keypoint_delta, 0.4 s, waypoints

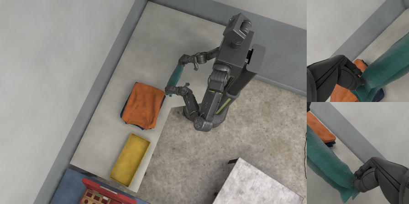R 175 1851 866, -25 96 8, -92 -27 29, 4, tips 14 28 104, 19 44 106, 4 44 106, -10 40 103, -24 40 91. L 68 1851 644, -24 96 11, 87 27 -42, 5, tips 13 -27 104, 19 -45 106, 3 -45 108, -12 -41 103, -23 -40 92. Base. Camera 2825, -3 96 28, 100 3 0

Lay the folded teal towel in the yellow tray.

R501500502495499501503502498t504539476i495472484m500486492r500498499l500501500 L501500501494498502503501498t505458475i495529484m502516491r501503499l500500500 B500503500
